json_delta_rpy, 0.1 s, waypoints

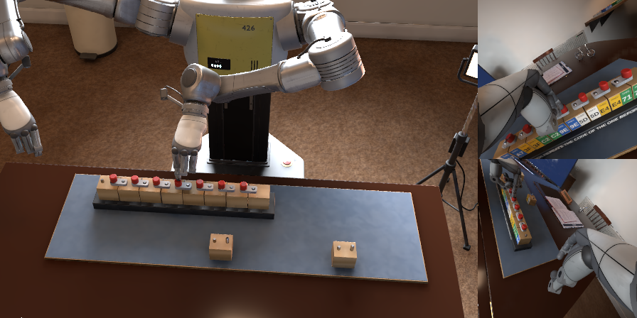R 557 -449 183, 0 0 -100, 76 65 0, 16, tips 16 28 123, 17 74 124, 6 47 80, -11 43 71. L 552 -103 112, 29 -11 -95, -96 0 -29, 0, tips 22 -47 87, 18 -53 135, 7 -47 80, -11 -43 72. Base. Camera 1442 102 1116, -69 -5 -72, -7 100 1

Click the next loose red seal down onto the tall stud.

{"right": {"position": {"x": 2.5, "y": -0.7, "z": -1.8}, "rotation": {"roll": 0.1, "pitch": 0.1, "yaw": 0.0}, "grip": 0.16, "thumb": {"thumb_x": -0.2, "thumb_y": -0.3, "thumb_z": -0.5}, "index": {"index_x": 0.0, "index_y": -0.2, "index_z": -0.6}, "middle": {"middle_x": -0.1, "middle_y": 0.1, "middle_z": -0.9}, "ring": {"ring_x": 0.0, "ring_y": 0.0, "ring_z": 0.1}}, "left": {"position": {"x": 0.8, "y": 0.7, "z": -16.1}, "rotation": {"roll": 0.6, "pitch": 1.3, "yaw": 0.4}, "thumb": {"thumb_x": 0.5, "thumb_y": 0.0, "thumb_z": 0.1}, "index": {"index_x": -0.2, "index_y": 0.8, "index_z": -0.1}, "middle": {"middle_x": 0.2, "middle_y": -0.4, "middle_z": 0.9}, "ring": {"ring_x": 0.0, "ring_y": 0.0, "ring_z": -0.1}}, "base": {"forward": 0.3, "left": -0.1, "turn_left": 0.0}}
